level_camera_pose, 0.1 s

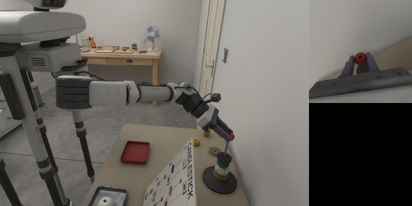R 268 389 533, 74 57 -34, -41 -1 -91, 36. Base. Camera 617, 0 44 90, 100 0 0
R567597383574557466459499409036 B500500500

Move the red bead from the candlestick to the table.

R567594383575557466459499409026
